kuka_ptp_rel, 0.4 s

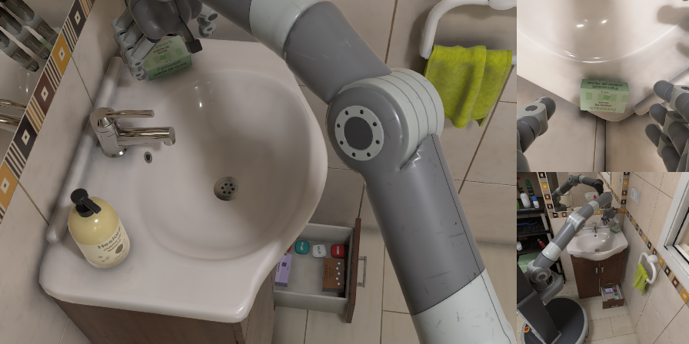R joints 19 48 36 50 -56 84 -96, 839 -52 931, 31 -5 -95, 15 99 0, 114, tips 0 -70 176, 30 67 178, 0 68 178, -30 68 178. Torso joints 548. Camera 94 256 1709, 46 -29 -84, -59 -80 -5

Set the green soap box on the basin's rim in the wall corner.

PTP_REL {A1 5.77, A2 -10.03, A3 2.43, A4 13.52, A5 4.21, A6 -3.40, A7 3.07}
GRIP(116.0)
